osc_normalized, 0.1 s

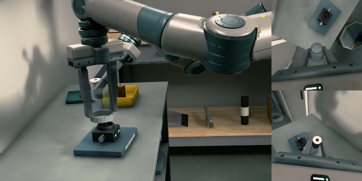R 776 -34 150, 63 40 -66, 53 -85 0, 33. L 745 219 166, 0 0 -100, -90 -44 0, 57. Camera 674 1282 520, -2 -96 -28, -100 4 -7

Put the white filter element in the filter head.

[-0.030, 0.119, -0.009, 0.005, -0.010, 0.044, 0.64, 0.000, 0.000, 0.000, 0.000, 0.000, 0.000, 0.27]
